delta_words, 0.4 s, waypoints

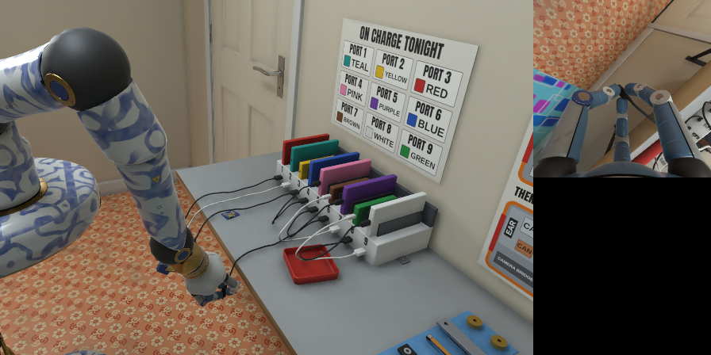R -76 644 659, 28 85 44, 60 -52 61, 11, tips 0 -12 147, 12 6 148, -14 8 147. Base. Camera 1367, 2 47 88, 100 -4 0

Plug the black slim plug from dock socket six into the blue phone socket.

R tipaway 0 close 9t500506499i495498497m505498497 B500500500
